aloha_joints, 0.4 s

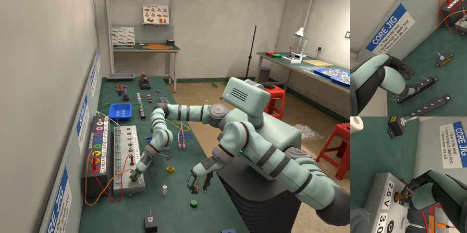R joints 94 63 -63 112 67 -84 51, 654 -145 59, 39 -37 -85, 75 66 6, 4, tips 13 29 104, 20 46 105, 5 46 105. L joints 117 78 -55 111 120 -108 88, 568 187 238, 0 0 -100, -99 14 0, 21, tips 13 -22 105, 20 -56 105, 5 -56 106. Torso joints 71. Base. Camera 923 609 747, -46 -77 -45, -87 50 5
[2.037, 1.363, -0.967, 1.940, 2.094, -1.888, 1.537, 0.26, 0.013, -0.022, 0.105, 0.020, -0.056, 0.105, 0.005, -0.056, 0.106, 1.649, 1.095, -1.103, 1.959, 1.175, -1.472, 0.886, 0.06, 0.013, 0.029, 0.104, 0.020, 0.046, 0.105, 0.005, 0.046, 0.105, 0.071, 0.000, 0.000, 0.000]

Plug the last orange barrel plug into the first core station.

[2.039, 1.361, -0.968, 1.937, 2.095, -1.891, 1.538, 0.26, 0.012, -0.022, 0.104, 0.020, -0.057, 0.105, 0.005, -0.056, 0.106, 1.661, 1.095, -1.097, 1.912, 1.264, -1.449, 0.840, 0.00, 0.016, 0.044, 0.099, 0.019, 0.039, 0.102, 0.005, 0.039, 0.101, 0.071, 0.000, 0.000, 0.000]
